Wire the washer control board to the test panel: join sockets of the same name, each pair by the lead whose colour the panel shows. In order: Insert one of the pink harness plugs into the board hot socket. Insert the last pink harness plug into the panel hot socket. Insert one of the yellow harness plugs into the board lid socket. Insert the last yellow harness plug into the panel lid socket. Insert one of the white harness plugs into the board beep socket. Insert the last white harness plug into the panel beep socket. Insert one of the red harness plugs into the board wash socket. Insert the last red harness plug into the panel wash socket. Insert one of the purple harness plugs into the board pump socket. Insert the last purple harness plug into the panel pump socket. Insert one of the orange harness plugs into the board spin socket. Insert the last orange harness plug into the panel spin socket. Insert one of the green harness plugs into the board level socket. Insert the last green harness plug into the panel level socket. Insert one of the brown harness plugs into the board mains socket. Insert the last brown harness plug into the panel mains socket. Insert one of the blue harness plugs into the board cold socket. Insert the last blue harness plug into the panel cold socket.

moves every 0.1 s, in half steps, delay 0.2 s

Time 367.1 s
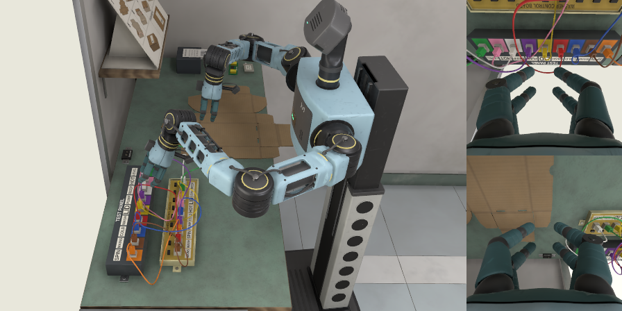C539 R485745604485599500503500400028t518478631i519522631m481522631r481478631e522716670 L450739520454589499503500400028t518522631i519478631m481478631r481522631e520699458

L654474524500500524500
L628482520500500520500
L596490515500500514500
L558496509500500508500
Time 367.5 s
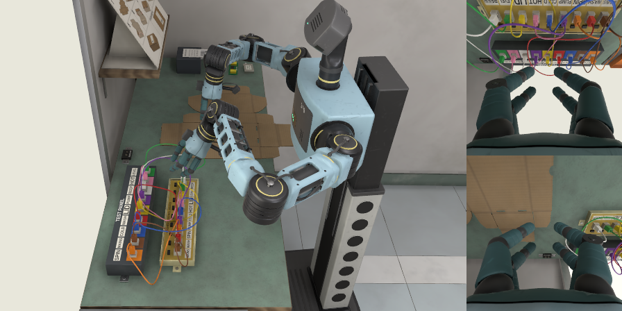C539 R485745604485599500503500400028t518478631i519522631m481522631r481478631e522717670 L473734524442582499503500400028t518522631i519478631m481478631r481522631e526697451

hold
hold
L506500500
hold
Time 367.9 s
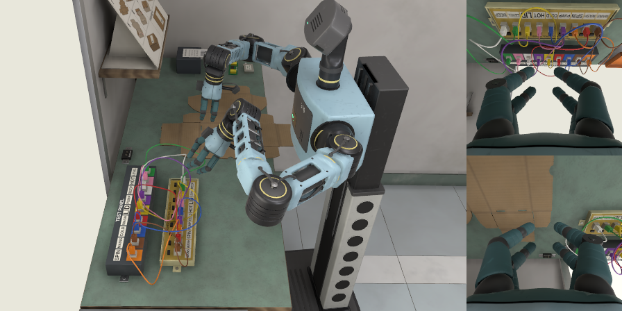C539 R485745604485599500503500400028t518478631i519522631m481522631r481478631e522717670 L480733525439579499503500400028t518522631i519478631m481478631r481522631e527696451

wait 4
L502504500
hold
hold
hold
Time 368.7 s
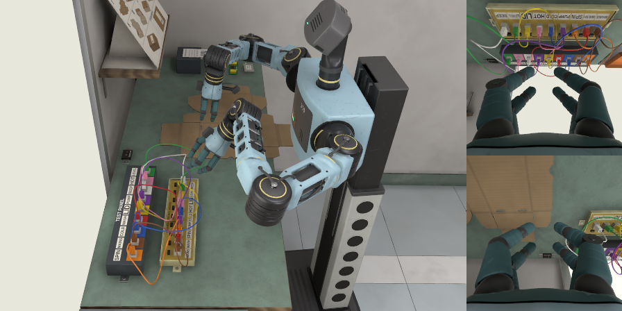C539 R485745604485599500503500400028t518478631i519522631m481522631r481478631e522717670 L480733525440580499503500400028t518522631i519478631m481478631r481522631e527696451

L502502498
hold
hold
hold
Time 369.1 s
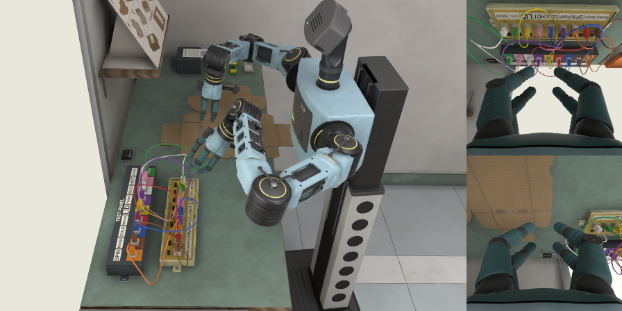C539 R485745604485599500503500400028t518478631i519522631m481522631r481478631e522717670 L480733525440580499503500400028t518522631i519478631m481478631r481522631e527697451

hold
hold
hold
hold
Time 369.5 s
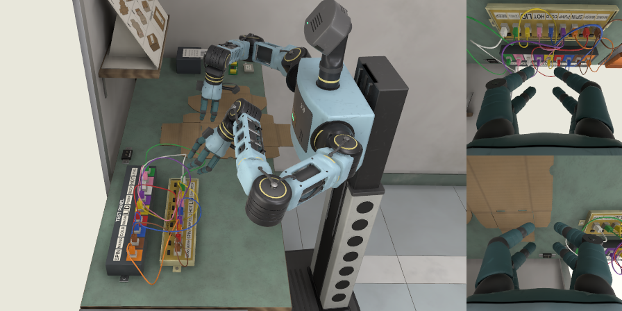C539 R485745604485599500503500400028t518478631i519522631m481522631r481478631e522717670 L480733525440580499503500400028t518522631i519478631m481478631r481522631e527697451

done
